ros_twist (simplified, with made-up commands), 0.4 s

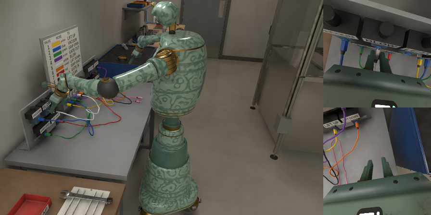R 402 -485 204, 50 -1 -87, -1 -100 1, 26. L 624 335 169, 49 1 -87, 1 -100 -1, 16. Base. Camera -81 1394 827, 10 -88 -47, -99 -14 5

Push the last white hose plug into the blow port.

right_twist: {linear: {x: -0.001, y: 0.000, z: 0.000}, angular: {x: 0.00, y: 0.00, z: 0.00}}
right_gripper: {position: 0.026}
left_twist: {linear: {x: 0.026, y: -0.001, z: 0.001}, angular: {x: 0.00, y: 0.00, z: 0.00}}
left_gripper: {position: 0.000}
cmd_vel: {linear: {x: -0.001, y: 0.000}, angular: {z: 0.002}}
